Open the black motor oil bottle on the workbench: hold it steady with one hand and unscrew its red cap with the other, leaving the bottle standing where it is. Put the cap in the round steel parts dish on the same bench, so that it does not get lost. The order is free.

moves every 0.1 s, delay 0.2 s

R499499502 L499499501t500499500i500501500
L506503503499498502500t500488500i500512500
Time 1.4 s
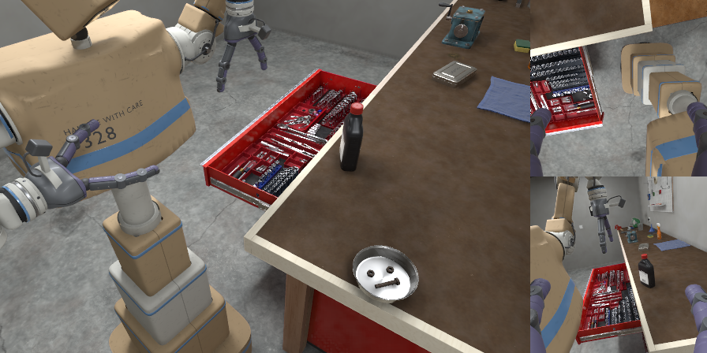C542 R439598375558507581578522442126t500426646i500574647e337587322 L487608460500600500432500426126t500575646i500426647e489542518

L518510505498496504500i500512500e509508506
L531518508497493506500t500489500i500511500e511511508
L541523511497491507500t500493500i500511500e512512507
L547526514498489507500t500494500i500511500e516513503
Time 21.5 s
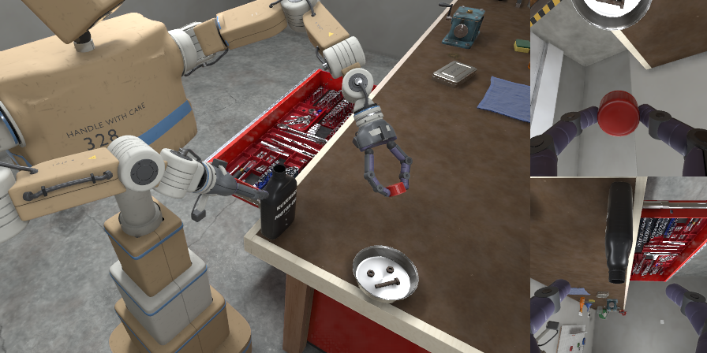C542 R488646402544567560420500560092t500445646i500554647e405594336 L570644396532566432590500543032t500525645i500476646e522580492

R498522500e502528500 L498522501e500521495
R498521500e502527501 L498520500e500521495
R498520500e502525501 L498518501e500521496
R498520500e502526501 L498519500e500521495
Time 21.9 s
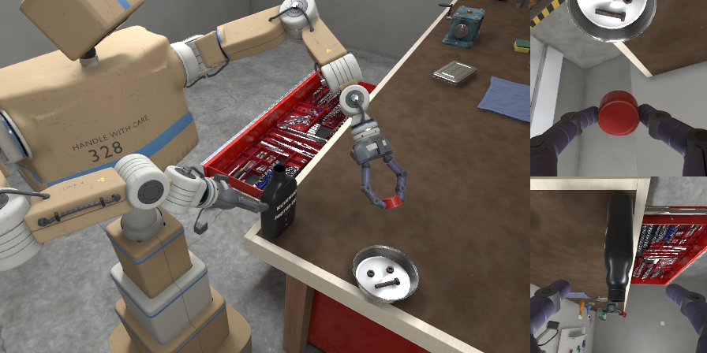C542 R488656402544567560420500560092t500445646i500554647e406606336 L570654396532566432590500543032t500525645i500476646e522588491

R498518501e502524501 L498518500e500520495
R497518501e502523501 L498518500e500520496
R498517500e501522501 L498516500e500520496
R498519500e501524501 L498518500e500521496
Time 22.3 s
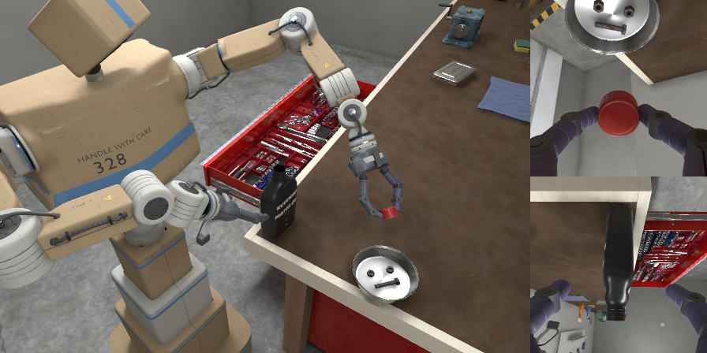C542 R488665402544567560420500560092t500445646i500554647e406616336 L570663396532566432590500543032t500525645i500476646e521596491

R498520500e502525501 L498519500e500522496
R498520500e502524501 L498520500e500521496
R498518500e502523501 L498518500e500520496
R498518500e502522501 L497517500e500520496
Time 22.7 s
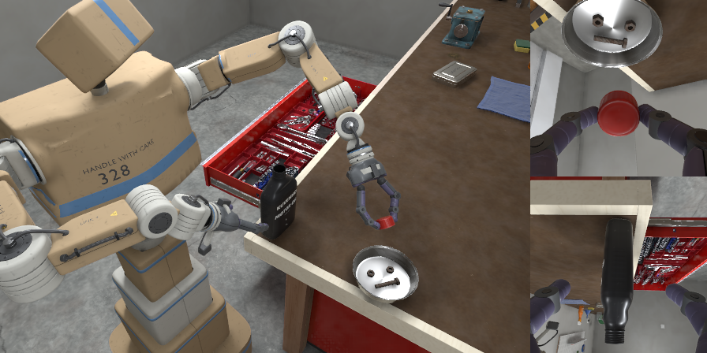C542 R488674402544567560420500560092t500445646i500554647e406626336 L570671396532566432590500543032t500525645i500476646e521605490

R498519500e502523501 L498518500e500521496
R498520500e502525501 L498520501e500522496
R498521500e502526501 L498521501e500523496
R498521500e502526501 L498520500e500523496
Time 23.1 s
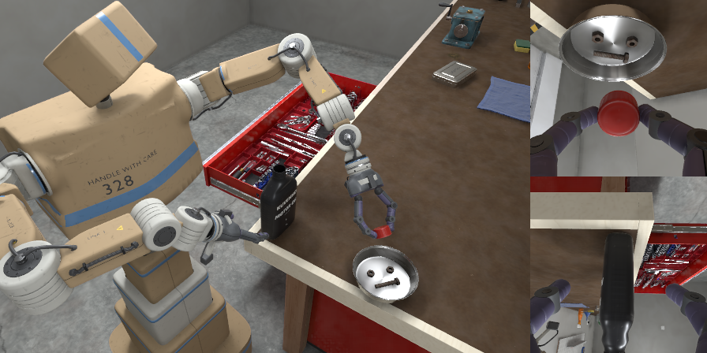C542 R488682402544567560420500560092t500445646i500554647e406636336 L570680396532566432590500543032t500525645i500476646e521613490

R498521500e502527501 L498520500e501523496
R498518500e502524501 L498518500e501521496
R498518500e502523501 L498518501e501521496
R498518500e502524501 L498517500e500521496
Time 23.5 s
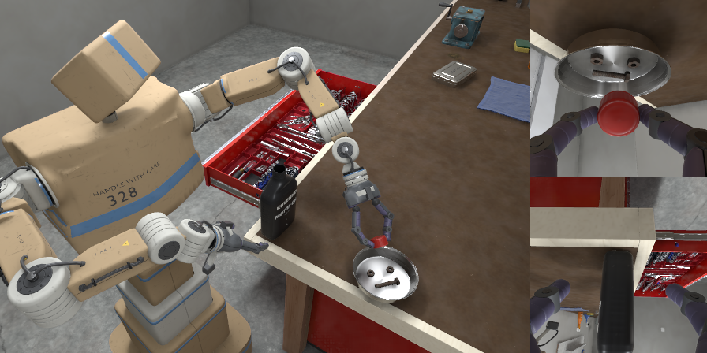C542 R488692402544567560420500560092t500445646i500554647e407646335 L570689396532566432590500543032t500525645i500476646e521621490

R498515501e502523501 L499515500e499520497
R498510501e502519501 L498510500e499515497
R498505500e502510501 L498503500
Re502504501
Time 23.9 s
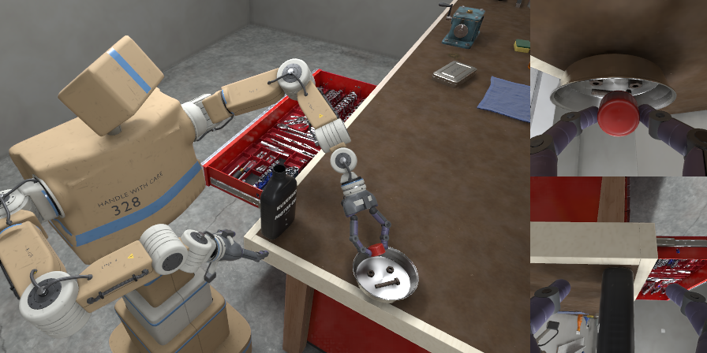C542 R488699402544567560420500560092t500445646i500554647e407656335 L570697396532566432590500543032t500525645i500476646e521629490

hold
hold
hold
hold
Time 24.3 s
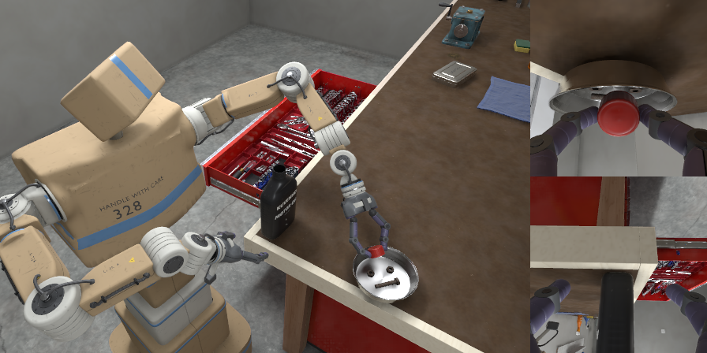C542 R488700402544567560420500560092t500445646i500554647e407657335 L570697396532566432590500543032t500525645i500476646e521629490

L500504493500499500500
L502509485
L502511482500499499500
L502511485
L502508489
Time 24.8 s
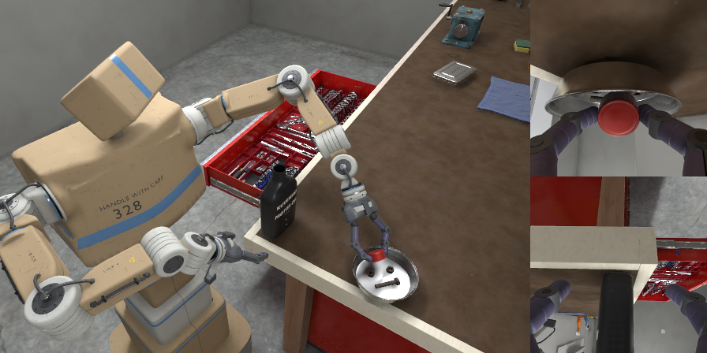C542 R488700402544567560420500560092t500445646i500554647e407657335 L571700392533566432590500544032t500525645i500476646e521631484

L501505492e503513490
L501503494e503513493
L501503496e503512494
L500502497
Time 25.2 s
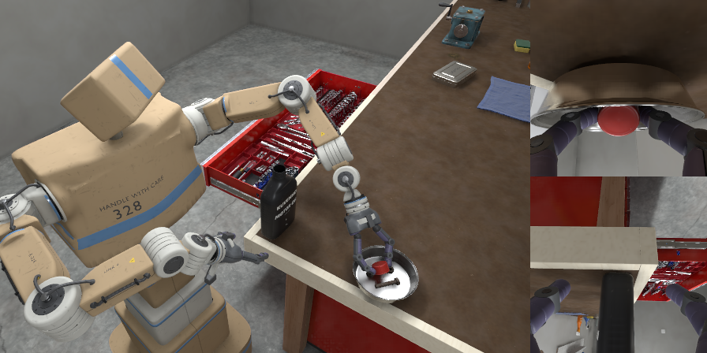C542 R488700402544567560420500560092t500445646i500554647e407657336 L572704387533566432590500544032t500525645i500476646e522635480

hold
hold
hold
Lt500488496i500518494
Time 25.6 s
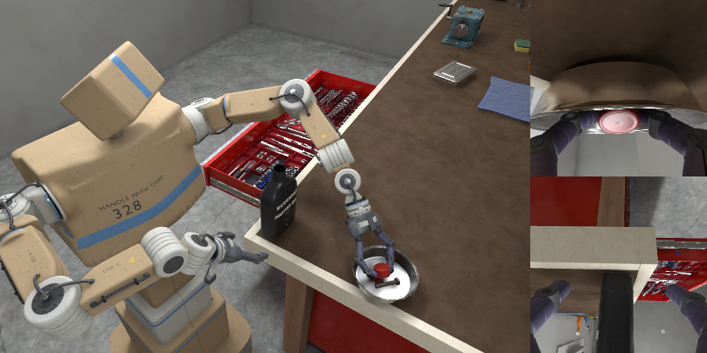C542 R488700402544567560420500560092t500445646i500554647e407657336 L573704387533566432590500544032t500525645i500476646e522636480

Lt500501500i500501500
Lt500502500i500498500
Lt500504500i500496500
Lt500510500i500490500
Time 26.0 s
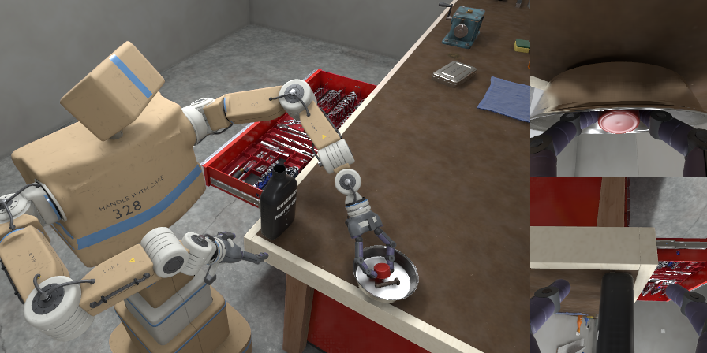C542 R488700402544567560420500560092t500445646i500554647e407657336 L573705386533566432590500544036t500527646i500474646e522637480

Lt500523500i500476500
Lt500525499i500480500
Lt500514500i500487500
Lt500502500
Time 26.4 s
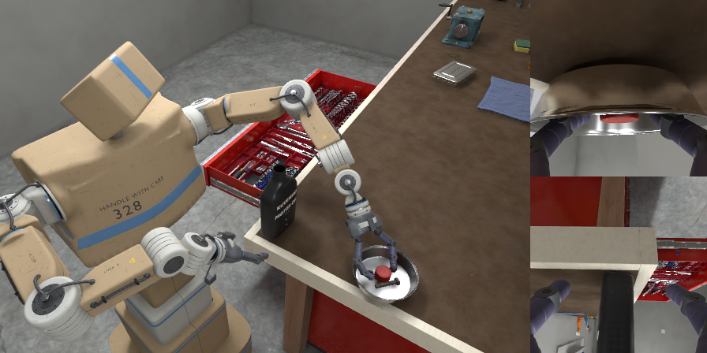C542 R488700402544567560420500560092t500445646i500554647e407657336 L573705386533566432590500544075t500547646i500456647e522637480

hold
hold
hold
hold
hold
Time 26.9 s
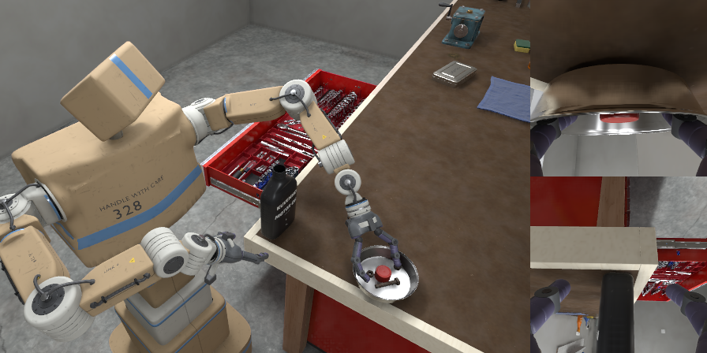C542 R488700402544567560420500560092t500445646i500554647e407657335 L573705386533566432590500544081t500549646i500452646e522637480

L497493502
L495485505
L493474511
L490464517
L485462523498496508500
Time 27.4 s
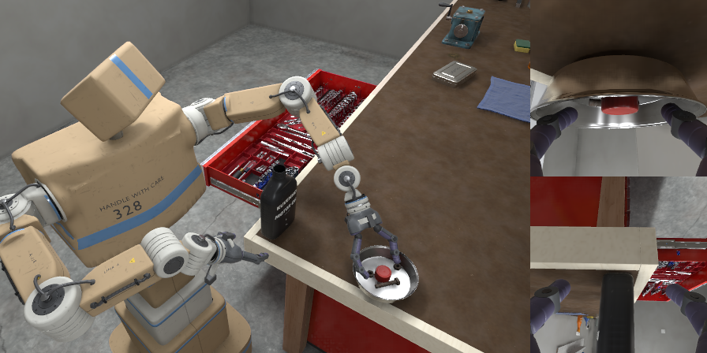C542 R488700402544567560420500560092t500445646i500554647e407657336 L572699389533566432590500544080t500549646i500452646e522633483

L480468530496489522500
L475475535497482533500
L472478538500476538500
L469480538504473538500
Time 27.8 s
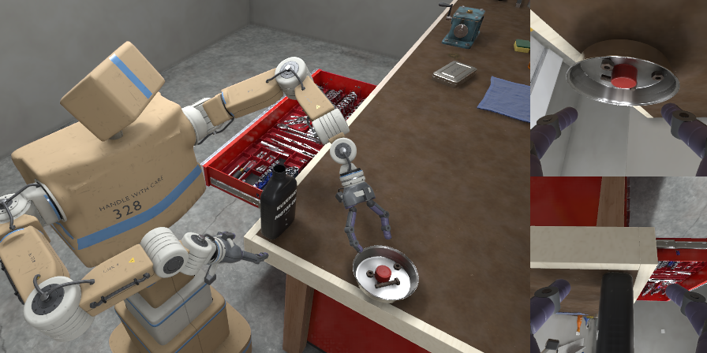C542 R488700402544567560420500560092t500445646i500554647e407657335 L564687401525571434579524556080t500549646i500452646e519626496

L467481538507471537500
L466480539508469536500
L466479539508467535500
L465479539508467533500
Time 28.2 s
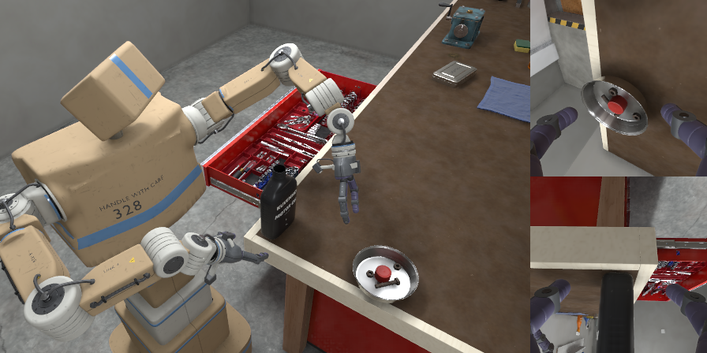C542 R488700402544567560420500560092t500445646i500554647e407657335 L551679417509584447529549582080t500549646i500452646e515620504

L464479539509466532500
L463479537509466531500
L463480534510467529500e486486510
L465483530510469527500e482482508
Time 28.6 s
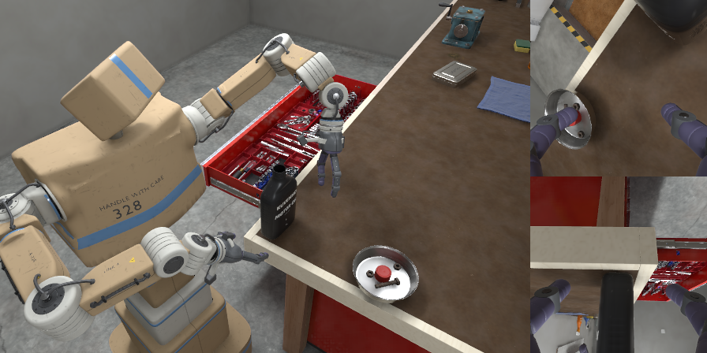C542 R488700402544567560420500560092t500445646i500554647e407657335 L537671434493590457466539586080t500549646i500452646e511616511

L468485524510472524500e483483506
L473488517509478519500e489489502
L479491512508483514500e493492499
L485495507506488510500e495494498
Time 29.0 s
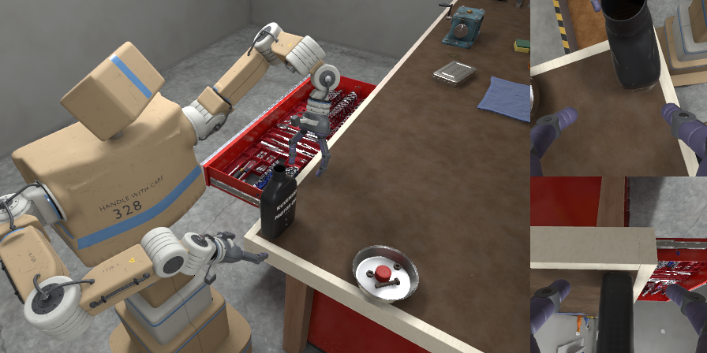C542 R488700402544567560420500560092t500445646i500554647e407657335 L525665444479591463427511567080t500549646i500452646e505611516

L492497503e498496496
hold
hold
hold
